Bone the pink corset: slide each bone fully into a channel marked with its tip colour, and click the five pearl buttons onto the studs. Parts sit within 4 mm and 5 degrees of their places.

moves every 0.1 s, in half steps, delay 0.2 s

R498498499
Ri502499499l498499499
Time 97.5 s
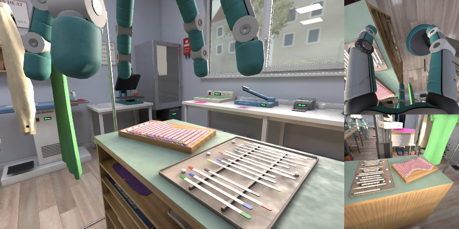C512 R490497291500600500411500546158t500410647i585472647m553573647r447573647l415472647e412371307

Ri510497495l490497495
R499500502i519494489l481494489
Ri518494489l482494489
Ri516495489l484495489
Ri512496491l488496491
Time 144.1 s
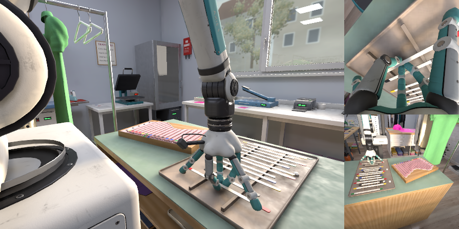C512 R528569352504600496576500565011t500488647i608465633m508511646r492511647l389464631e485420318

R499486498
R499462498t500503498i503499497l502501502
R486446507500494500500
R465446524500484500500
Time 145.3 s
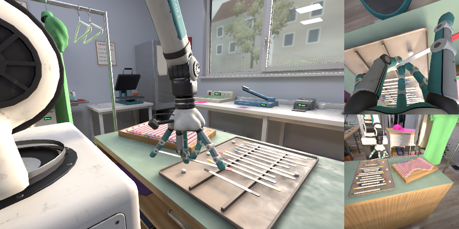C512 R504558370505600498543500590010t500488646i604466637m508512646r492511647l394466635e468414318

R426498553502462501500
R428498554499462502500
R429500552499462502500
R429500552501462502500
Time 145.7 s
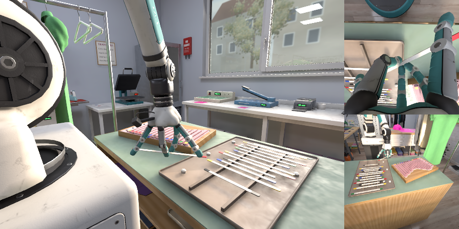C512 R488557381505600499516500599010t500488646i604466637m508512646r492511647l394466635e463415323

R427498551501462502500
R426498553501462502500
R426498553501462502500
R427498551502462501500
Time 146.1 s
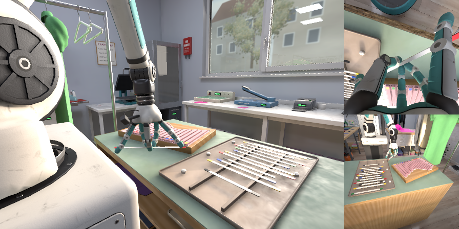C512 R472558393505600500488501599010t500488646i604466637m508512646r492511647l394466635e458418328

R429498552502462501500
R429498552499462502500
R426498553499464502500
R426498553501464502500
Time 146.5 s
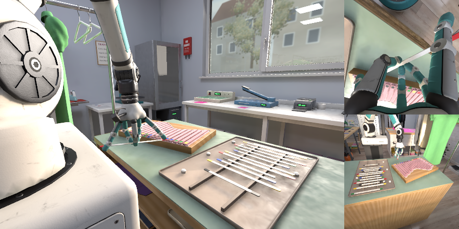C512 R457558405504600501460500592010t500488646i604466637m508512646r492511647l394466635e452421335

R427498551501462502500
R429498552500462500500
R429502552500462500500
R432506548501464502500
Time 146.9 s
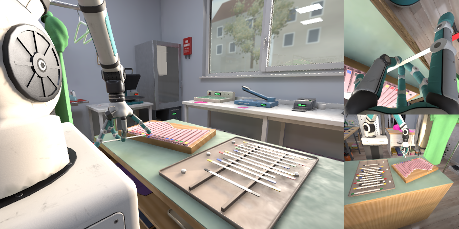C512 R441558416503600502437500577010t500488646i604466637m508512646r492511647l394466635e446426342

R442510541501470502500
R459510529500478500500
R477508517500486500500
R488502507
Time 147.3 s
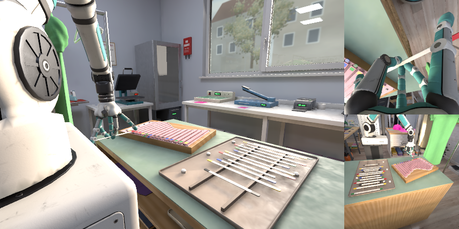C512 R427560426502600502420501560010t500488646i604466637m508512646r492511647l394466635e440432348

R496500501
hold
R501498498502500501500
hold
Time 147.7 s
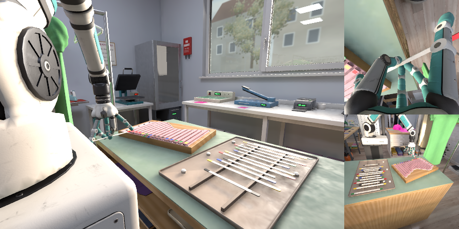C512 R425561428502600502417501556010t500488646i604466637m508512646r492511647l394466635e439433349

hold
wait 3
R502504501500496500500
R503510503500494500500
R504514501
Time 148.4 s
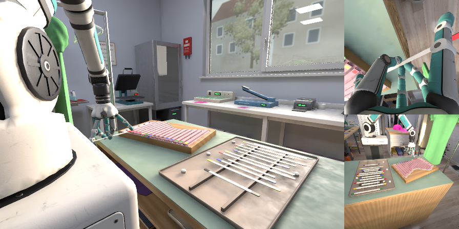C512 R425561429502600503417500555010t500488646i604466637m508512646r492511647l394466635e440433349

R501516498
R499516496
R499512498
R501504498
